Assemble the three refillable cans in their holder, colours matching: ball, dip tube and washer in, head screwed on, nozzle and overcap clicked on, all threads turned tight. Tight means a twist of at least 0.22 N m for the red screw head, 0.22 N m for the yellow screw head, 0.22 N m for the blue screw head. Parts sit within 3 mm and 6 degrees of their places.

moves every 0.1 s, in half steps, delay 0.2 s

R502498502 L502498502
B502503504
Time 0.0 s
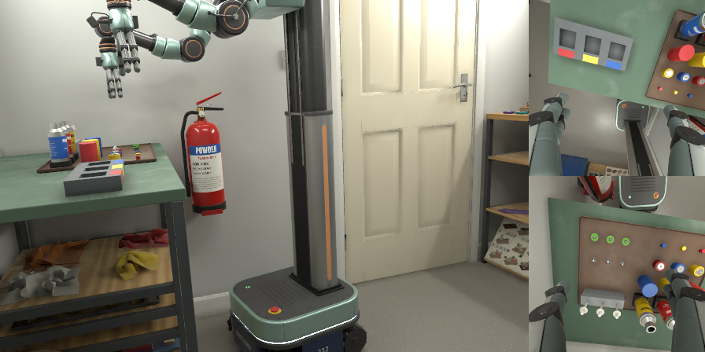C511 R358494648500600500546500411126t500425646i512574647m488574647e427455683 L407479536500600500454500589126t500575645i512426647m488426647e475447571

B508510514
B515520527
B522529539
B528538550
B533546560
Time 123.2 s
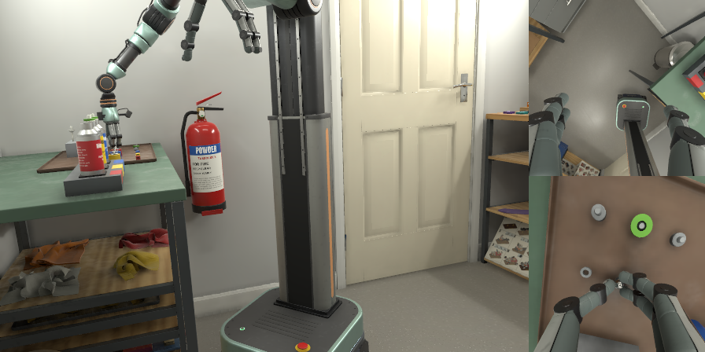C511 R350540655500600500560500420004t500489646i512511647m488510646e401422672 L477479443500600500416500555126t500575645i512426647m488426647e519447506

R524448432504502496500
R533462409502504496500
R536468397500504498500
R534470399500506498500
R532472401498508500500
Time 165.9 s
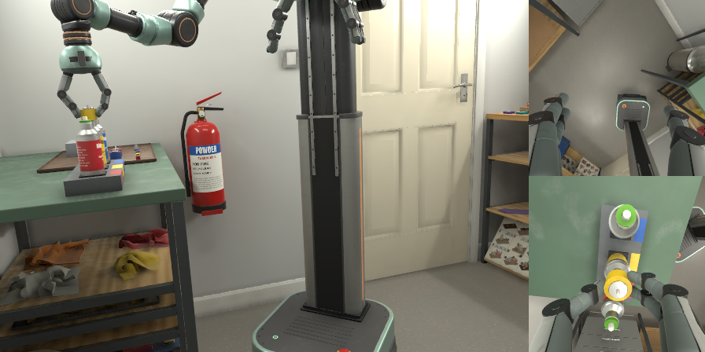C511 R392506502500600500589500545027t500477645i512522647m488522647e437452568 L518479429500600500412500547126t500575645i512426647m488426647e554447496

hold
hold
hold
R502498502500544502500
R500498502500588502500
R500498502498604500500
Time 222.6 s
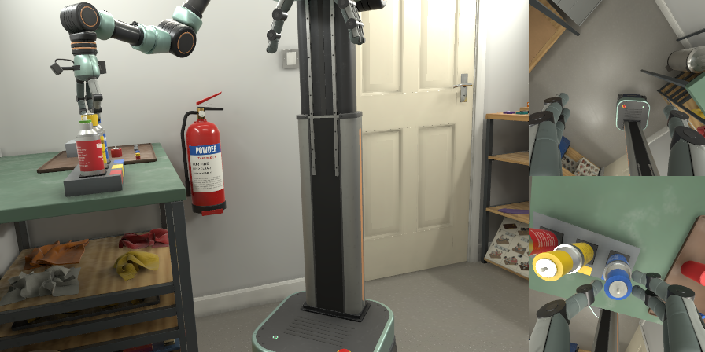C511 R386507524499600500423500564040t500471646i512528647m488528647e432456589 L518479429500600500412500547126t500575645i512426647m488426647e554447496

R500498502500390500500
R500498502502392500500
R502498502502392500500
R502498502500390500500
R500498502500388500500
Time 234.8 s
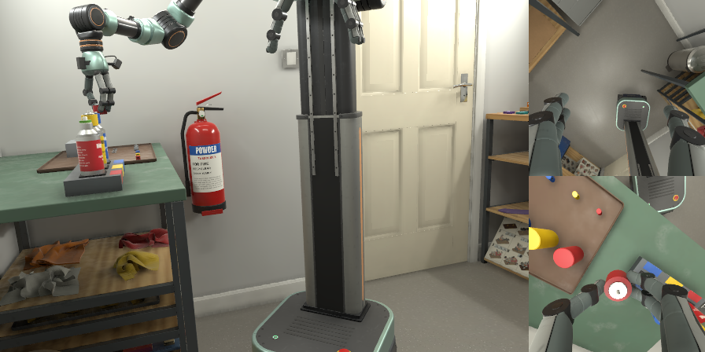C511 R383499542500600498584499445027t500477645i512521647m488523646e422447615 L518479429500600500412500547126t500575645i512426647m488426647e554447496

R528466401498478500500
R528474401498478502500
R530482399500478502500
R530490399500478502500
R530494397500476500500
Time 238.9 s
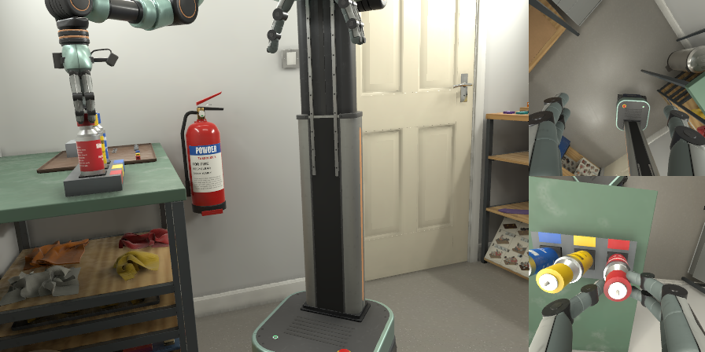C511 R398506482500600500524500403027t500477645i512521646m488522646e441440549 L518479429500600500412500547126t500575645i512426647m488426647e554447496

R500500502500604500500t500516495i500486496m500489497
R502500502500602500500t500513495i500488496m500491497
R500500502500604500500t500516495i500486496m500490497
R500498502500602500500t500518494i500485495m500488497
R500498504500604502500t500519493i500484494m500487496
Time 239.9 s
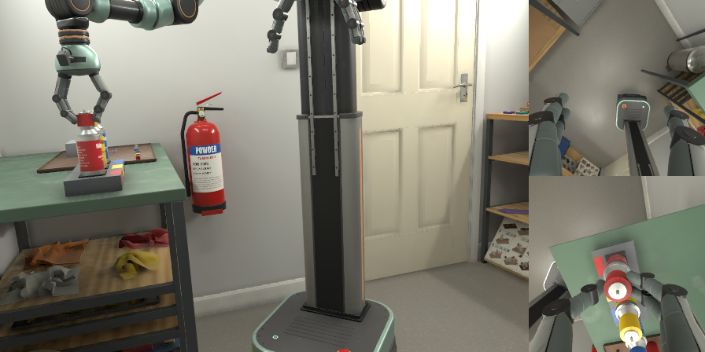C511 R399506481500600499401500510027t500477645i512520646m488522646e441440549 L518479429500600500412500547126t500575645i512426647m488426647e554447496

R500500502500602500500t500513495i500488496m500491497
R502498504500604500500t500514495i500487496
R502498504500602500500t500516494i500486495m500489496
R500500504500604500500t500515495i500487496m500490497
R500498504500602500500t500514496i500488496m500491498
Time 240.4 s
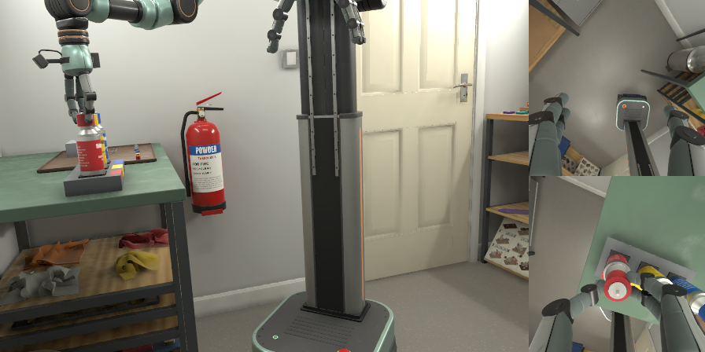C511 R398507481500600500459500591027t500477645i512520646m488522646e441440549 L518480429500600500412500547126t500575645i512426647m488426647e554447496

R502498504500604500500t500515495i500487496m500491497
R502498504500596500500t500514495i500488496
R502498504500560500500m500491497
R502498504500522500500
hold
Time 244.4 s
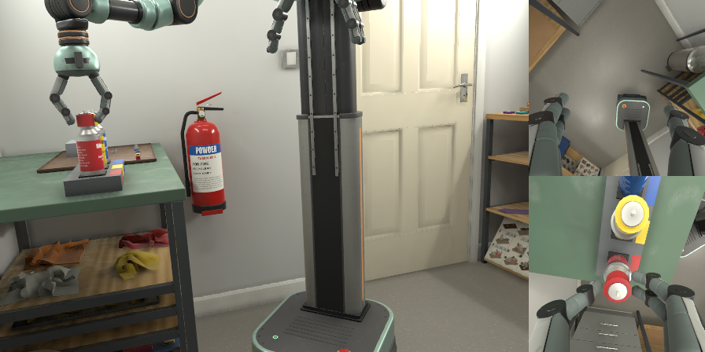C511 R398507482500600500577500564039t500471646i512528647m488527646e441440549 L518479429500600500412500547126t500575645i512426647m488426647e554447496

R502498502500496500500
R502498504
Rt500505500i500496500m500497501
Ri500495500m500496501
Rt500505500i500495500m500496500
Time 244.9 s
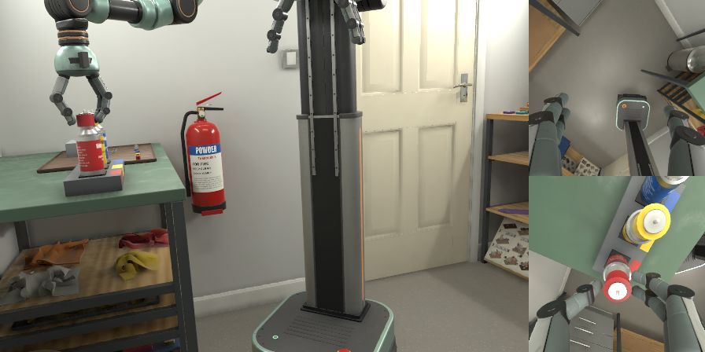C511 R398507481500600500570500571038t500472646i512527647m488527646e441440549 L518479429500600500412500547126t500575645i512426647m488426647e554447496

Rt500505500i500495500m500494500
Rt500501500i500495500m500494500
Ri500495500m500499500
Rt500508497i500496498m500495498
Rt500517494i500491497m500490496
R502498502500506500500t500522491i500487495m500485495
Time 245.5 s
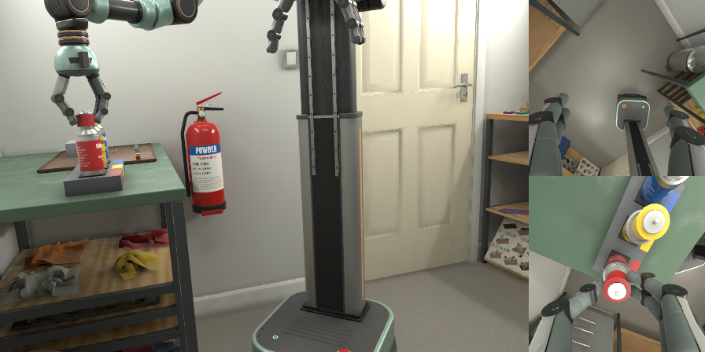C511 R398507482500600500570500571029t500476646i512521647m488522647e441440549 L518479429500600500412500547126t500575645i512426647m488426647e554447496

R502496502500542500500
R502496504500582500500t500519493i500486495m500485495
R502496504498600500500
R502496504498606502500
R502496504500606502500
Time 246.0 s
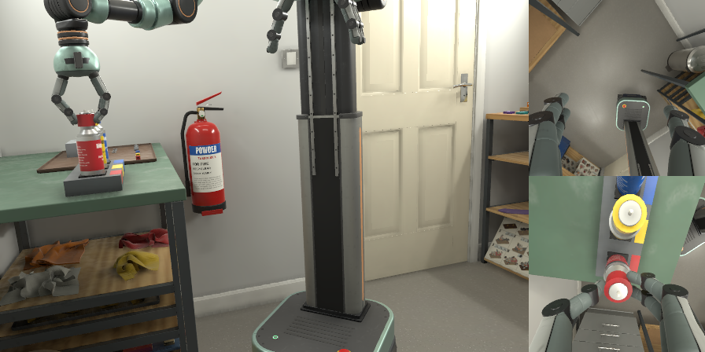C511 R398507482500600500596500529027t500478645i512521646m488522647e441440549 L518479429500600500412500547126t500575645i512426647m488426647e554447496

R502496504500604500500
R502496502500604500500
R502496504500602500500
R502496504500602500500
R502496504500604502500
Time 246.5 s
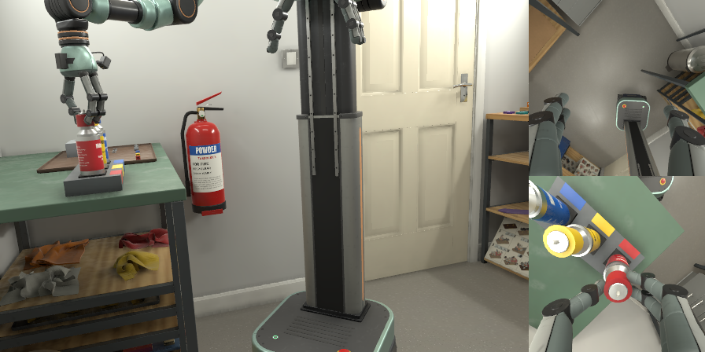C511 R398507482500600500571500430027t500478645i512521646m488522646e441440549 L518480429500600500412500547126t500575645i512426647m488426647e554447496

R502496504500604502500
R504496504500602500500
R502496504500604500500
R502496502500606500500
R502498502500606502500
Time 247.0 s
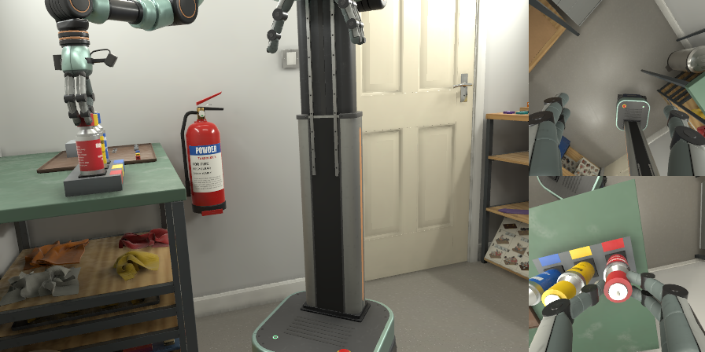C511 R398507482500600500482500402027t500478645i512521646m488522646e441440549 L518479429500600500412500547126t500575645i512426647m488426647e554447496

R502498504500604502500
R504496504500602500500
R502496504498606500500
R502496502500606500500
R502496502500602500500
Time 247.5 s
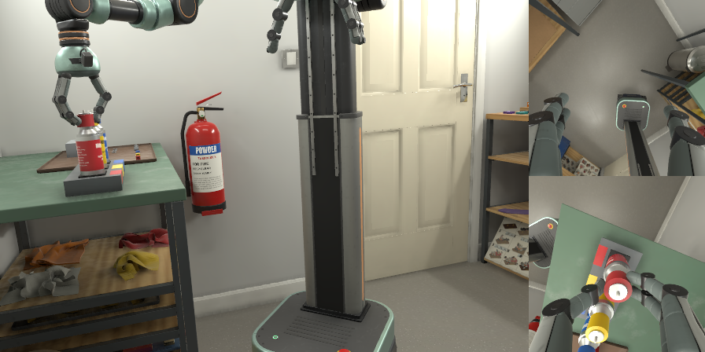C511 R398507481500600500412500452027t500478645i512521646m488522646e441440549 L518480429500600500412500547126t500575645i512426647m488426647e554447496

R502496502500604500500
R502496504500604500500
R502496504500604500500
R502496502500606502500
R502496502500604502500
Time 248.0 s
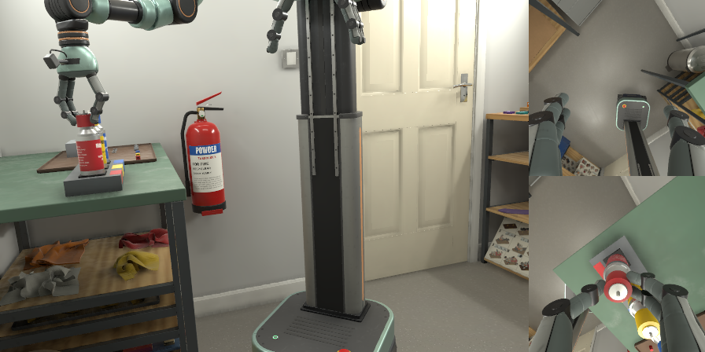C511 R398507481500600500410500544027t500478645i512521646m488522646e441440549 L518480429500600500412500547126t500575645i512426647m488426647e554447496

R502496502498604500500
R502496504498606500500
R500496504500604500500
R502496504500602500500
R502496504500596500500
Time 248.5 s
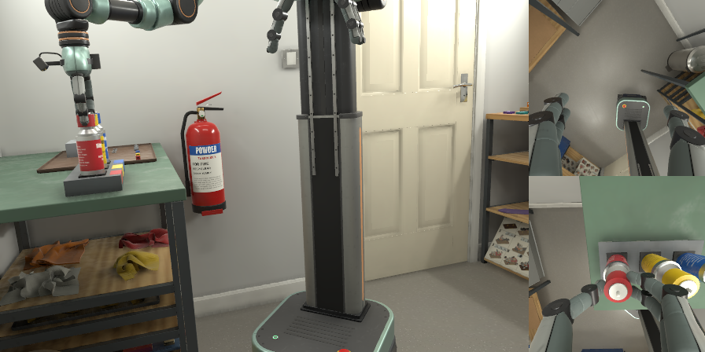C511 R398507481500600500497500600027t500478645i512521646m488522646e441440549 L518479429500600500412500547126t500575645i512426647m488426647e554447496

R502496504500560500500
hold
hold
hold
hold
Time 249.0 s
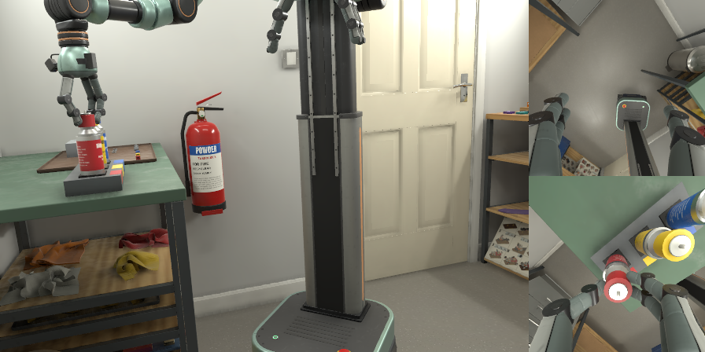C511 R398507481500600500532500595027t500478645i512521646m488522646e441440549 L518480429500600500412500547126t500575645i512426647m488426647e554447496

hold
R502494502
hold
hold
hold
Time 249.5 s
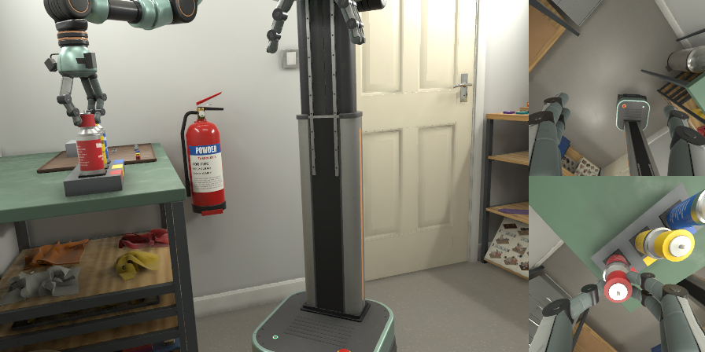C511 R398507481500600500532500595027t500478645i512521646m488522646e441439549 L518479429500600500412500547126t500575645i512426647m488426647e554447496

hold
hold
hold
hold
R504496504498498500500t500510497i500493498m500492498
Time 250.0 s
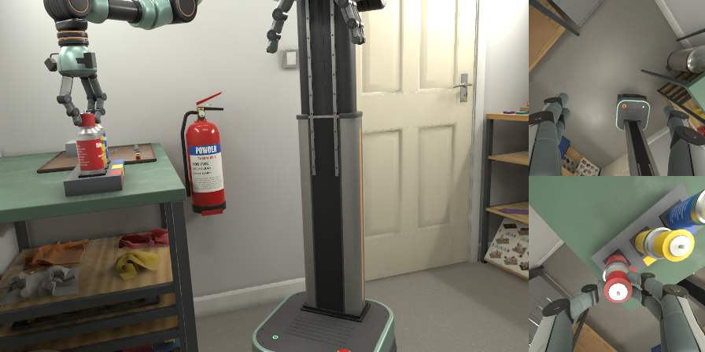C511 R398507481500600500532500595027t500478645i512521646m488522646e441439549 L518479429500600500412500547126t500575645i512426647m488426647e554447496

R502496504498496500500t500499500i500499500m500499500
R502496504500492500500t500499500i500501500m500502500
R502496502500482500500t500498500i500503500m500503500
R502496502500448500500t500497500i500504500m500504500
R502496504500412500500i500504500m500504500
R504498504500392500500m500502500
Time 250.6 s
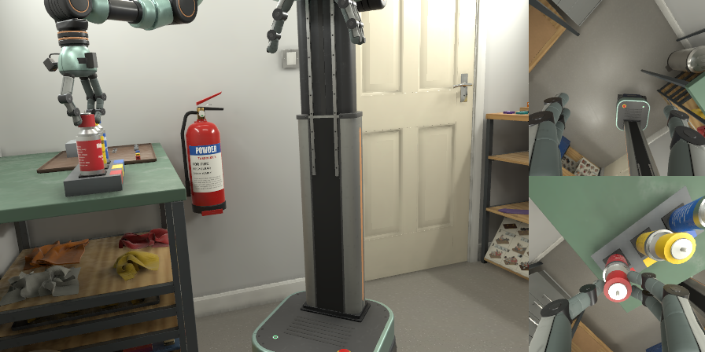C511 R398507481500600500520500598032t500475645i512524647m488525647e441439549 L518479429500600500412500547126t500575645i512426647m488426647e554447496

R504498504500390500500t500498500i500502500
R502496504500390500500
R502496504500392500500i500501500
R502498504500390500500i500501500
R502498504500392500500
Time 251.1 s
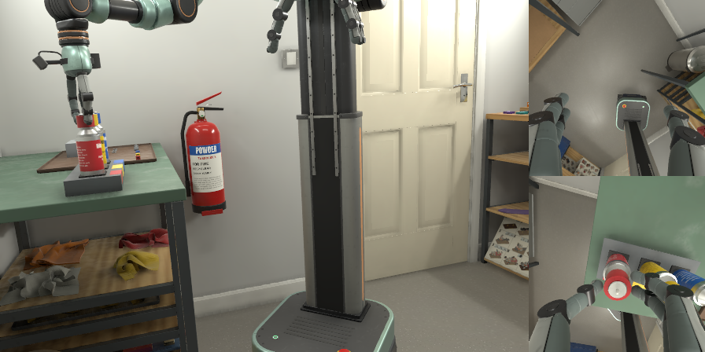C511 R398507481500600500429500570039t500472646i512527647m488528647e441440549 L518479429500600500412500547126t500575645i512426647m488426647e554447496

R502498504500390500500
R502496502500390500500
R502496502500388500500
R502498504500390500500
R502498504500392500500
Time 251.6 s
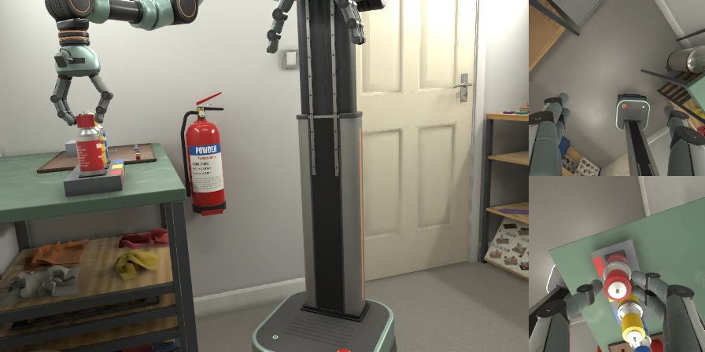C511 R398507481500600500406500466039t500471646i512528647m488528647e441440549 L518479429500600500412500547126t500575645i512426647m488426647e554447496

R502498504500392500500
R500496504500390500500
R500498506500392500500
R502498504500390500500
R502498504502390500500
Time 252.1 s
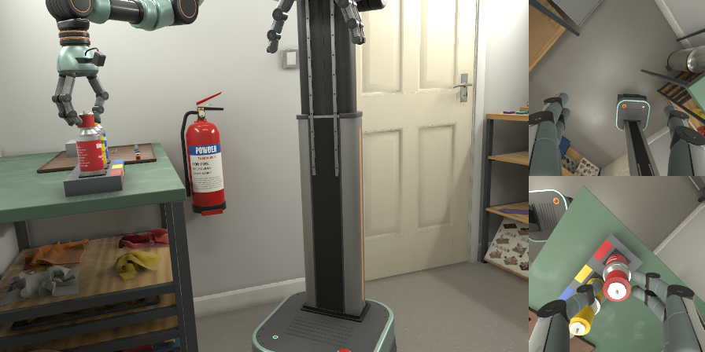C511 R398507481499600500471499404039t500471646i512528647m488528647e441440549 L518479429500600500412500547126t500575645i512426647m488426647e554447496

R502496502502390500500
R502496502500390500500
R502498504500390498500
R500498504500388500500
R500496504500390500500
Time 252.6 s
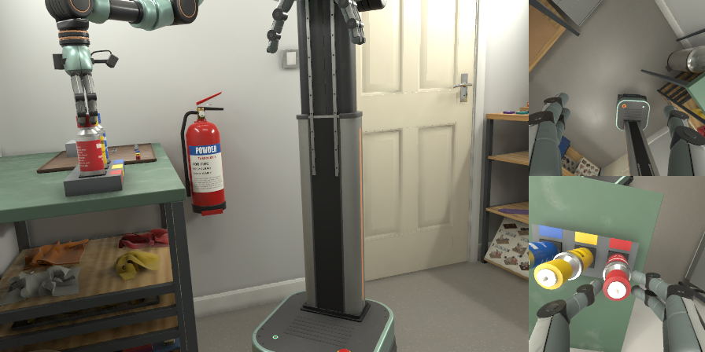C511 R398507481500600500567500425039t500471646i512528647m488528647e441440549 L518480429500600500412500547126t500575645i512426647m488426647e554447496

R502496502500392500500
R502498502500390500500
R502498502500392500500
R502496502500390500500
R502496502500398500500
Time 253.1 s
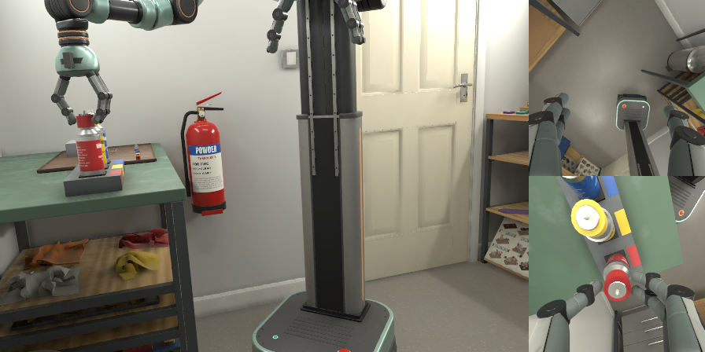C511 R398507482500600500598500519039t500471646i512528647m488528647e441440549 L518479429500600500412500547126t500575645i512426647m488426647e554447496

R502496504500436500500
hold
R502498504
hold
hold
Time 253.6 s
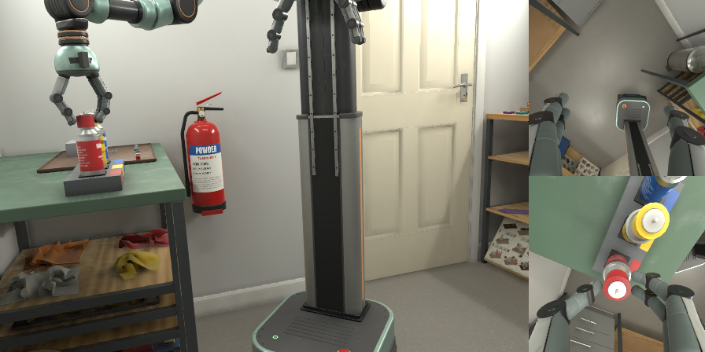C511 R398507481500600500571500570039t500471646i512528647m488528647e441440549 L518479429500600500412500547126t500575645i512426647m488426647e554447496

hold
Rt500505500i500495500m500494500
hold
Rt500505500i500495500m500494500
Ri500495500m500494500
Rt500500499i500495500m500499500
Ri500495500
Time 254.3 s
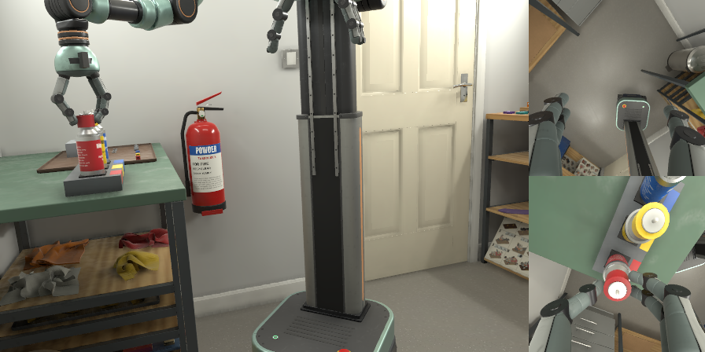C511 R398507481500600500571500570030t500475646i512522647m488522647e441440549 L518479429500600500412500547126t500575645i512426647m488426647e554447496

Rt500509498i500496499m500493498
Rt500516495i500492497m500488496
Rt500514496i500493497m500490497
Rt500514496i500491497m500489497
R502496504500522500500i500490496m500488496
R502496504500564500500t500514495
R502496504500592500500i500490497
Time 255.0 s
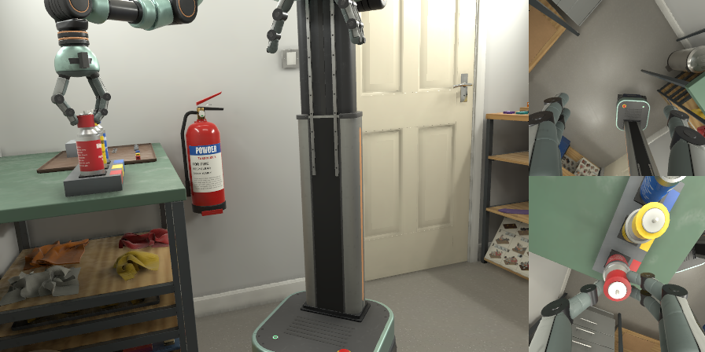C511 R398507481500600500576500565027t500477645i512521646m488521647e441440549 L518480429500600500412500547126t500575645i512426647m488426647e554447496

R502496504500600502500
R502496504500604502500
R502496504498604500500
R502496504498604500500
R502496504500602500500
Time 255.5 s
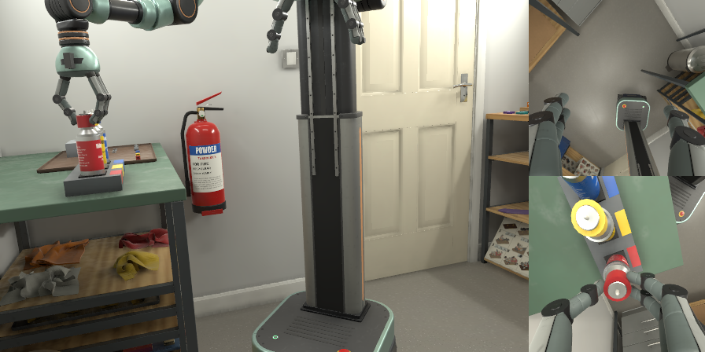C511 R398507482500600500595500470027t500477645i512521646m488521647e441440549 L518480429500600500412500547126t500575645i512426647m488426647e554447496

R504496504500604500500
R504496502500602500500
R502498502500604500500
R502498504500604500500
R502496504500604500500
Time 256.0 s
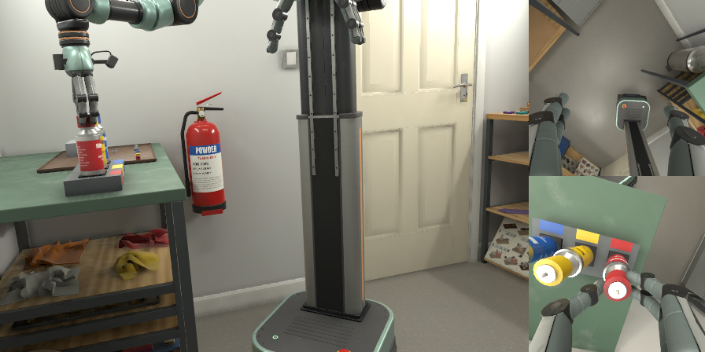C511 R398507481500600500538500408027t500477645i512521646m488521647e441440549 L518479429500600500412500547126t500575645i512426647m488426647e554447496

R502496504500604500500
R502496502500604502500
R502496502500602502500
R504496502498604500500
R502496504498604500500
